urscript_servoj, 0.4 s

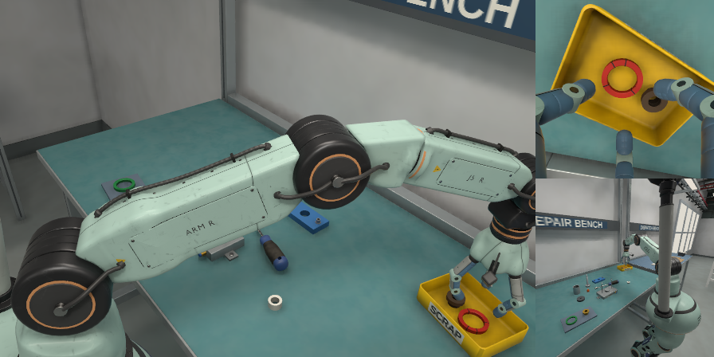R joints 30 56 46 4 72 -105, 575 -338 938, 0 1 -100, 28 96 1, 62, tips 0 -39 146, 33 20 147, -34 19 147. Torso joints 278. Base. Camera -144 -516 1591, 57 61 -55, 74 -67 3
servoj([0.5237, 0.9749, 0.7953, 0.0766, 1.2632, -1.8314])
rq_move(143)
set_thumb([0.000, -0.039, 0.146])
set_index([0.033, 0.020, 0.147])
set_middle([-0.034, 0.019, 0.147])
set_torso([0.278])
set_base([0.000, 0.000, 0.0000])

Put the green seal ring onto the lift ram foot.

servoj([0.5228, 0.9716, 0.8010, 0.0759, 1.2600, -1.8304])
rq_move(145)
set_thumb([0.000, -0.038, 0.147])
set_base([-0.004, 0.036, 0.0000])
